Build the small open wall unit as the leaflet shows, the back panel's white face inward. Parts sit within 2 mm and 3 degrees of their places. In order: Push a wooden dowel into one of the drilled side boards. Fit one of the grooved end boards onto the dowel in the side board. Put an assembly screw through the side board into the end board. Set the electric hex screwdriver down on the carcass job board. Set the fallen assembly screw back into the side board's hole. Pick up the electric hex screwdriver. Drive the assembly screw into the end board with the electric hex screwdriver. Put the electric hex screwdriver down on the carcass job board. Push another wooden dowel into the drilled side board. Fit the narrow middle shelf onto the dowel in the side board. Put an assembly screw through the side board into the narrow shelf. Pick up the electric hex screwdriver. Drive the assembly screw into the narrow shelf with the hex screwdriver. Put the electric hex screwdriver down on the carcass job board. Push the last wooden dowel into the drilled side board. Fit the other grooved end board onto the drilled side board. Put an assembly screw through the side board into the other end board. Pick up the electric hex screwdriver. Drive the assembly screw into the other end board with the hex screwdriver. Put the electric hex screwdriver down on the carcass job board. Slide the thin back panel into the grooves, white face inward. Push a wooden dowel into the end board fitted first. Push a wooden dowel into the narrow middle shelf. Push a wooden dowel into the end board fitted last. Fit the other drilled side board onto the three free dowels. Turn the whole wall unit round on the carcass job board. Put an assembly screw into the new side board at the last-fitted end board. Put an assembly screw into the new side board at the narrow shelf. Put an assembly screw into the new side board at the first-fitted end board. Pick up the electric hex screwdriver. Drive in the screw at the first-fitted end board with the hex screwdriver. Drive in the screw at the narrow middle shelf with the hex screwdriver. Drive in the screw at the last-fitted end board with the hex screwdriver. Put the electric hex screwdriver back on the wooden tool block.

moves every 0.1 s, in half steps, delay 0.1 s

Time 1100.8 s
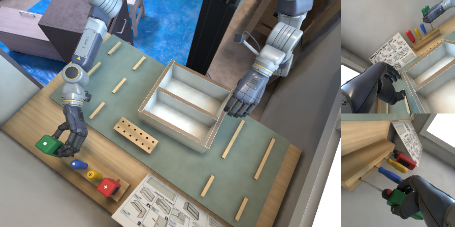C570 R421663277439520423579506439037t513519625i521570626m504570626r488570622l472569609e445637407 L558648313491599485553517583034t515478624i521429625m504429625r488429622l473427609e616662367

hold
hold
hold
hold
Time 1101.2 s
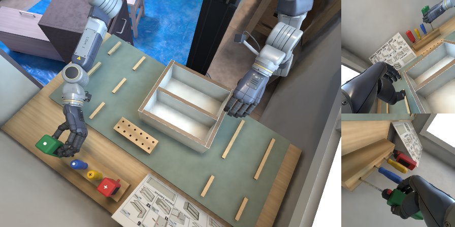C570 R421663277439520423579506439037t513519625i521570626m504570626r488570622l472569609e445637407 L558648313491599485553517583034t515478624i521429625m504429625r488429622l473427609e616662367

hold
hold
hold
hold
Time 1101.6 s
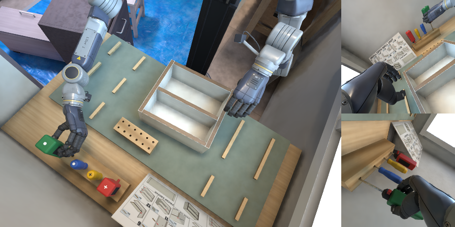C570 R421663277439520423579506439037t513519625i521570626m504570626r488570622l472569609e445637407 L558648313491599485553517583034t515478624i521429625m504429625r488429622l473427609e616662367

hold
hold
Rt502533490m500491497l499498500
hold
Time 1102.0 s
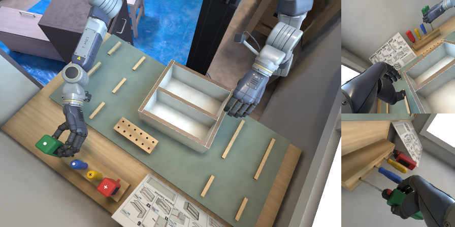C570 R421663277439520423579506439037t513519625i521570626m504570626r488570622l472569609e445637407 L558648313491599485553517583034t515478624i521429625m504429625r488429622l473427609e616662367

hold
hold
Rl500497500
hold
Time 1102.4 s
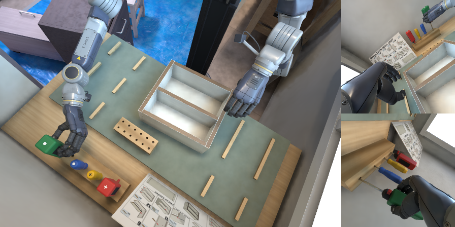C570 R421663277439520423579506439037t513519625i521570626m503570626r488570622l471569609e445637407 L558648313491599485553517583034t515478624i521429625m504429625r488429622l473427609e616662367

hold
hold
hold
hold
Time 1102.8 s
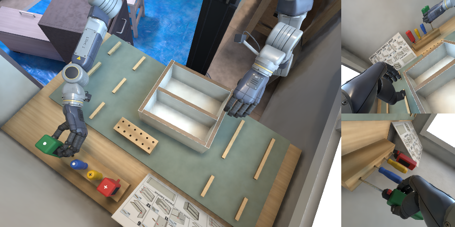C570 R421663277439520423579506439037t513519625i521570626m503570626r488570622l471569609e445637407 L558648313491599485553517583034t515478624i521429625m504429625r488429622l473427609e616662367

Rl501496499
hold
hold
hold
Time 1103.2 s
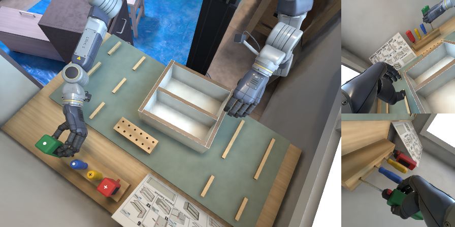C570 R421663277439520423579506439037t513519625i521570626m503570626r488570622l472568609e445637407 L558648313491599485553517583034t515478624i521429625m504429625r488429622l473427609e616662367

hold
hold
hold
hold
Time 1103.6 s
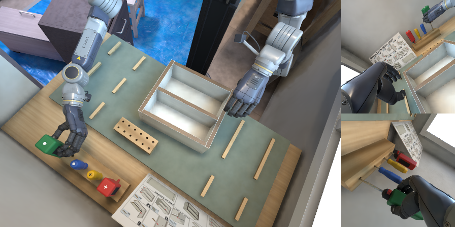C570 R421663277439520423579506439037t513519625i521570626m503570626r488570622l472568609e445637407 L558648313491599485553517583034t515478624i521429625m504429625r488429622l473427609e616662367

hold
hold
hold
hold
